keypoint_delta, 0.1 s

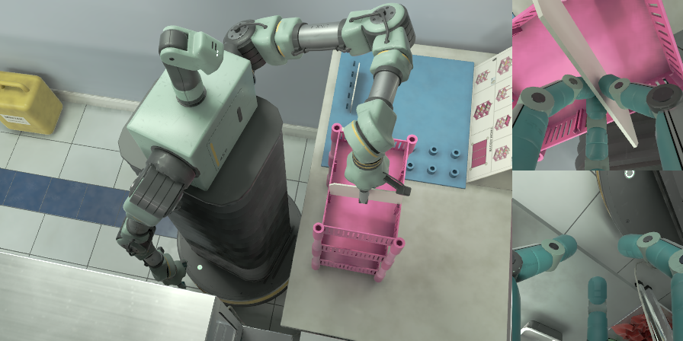R -452 1949 420, 1 100 8, 100 0 -1, 40, tips 0 -28 147, 24 14 147, -24 14 147. L 149 1127 432, 7 100 -5, -21 -3 -98, 0, tips 0 10 146, 6 -5 146, -6 -5 146. Base. Camera 2428, -8 92 39, 100 8 0

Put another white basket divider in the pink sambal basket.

R500500500496500500505500500t500500500m500500500 L498504501499501504497500495t500491495i489508492m510507494 B500500500
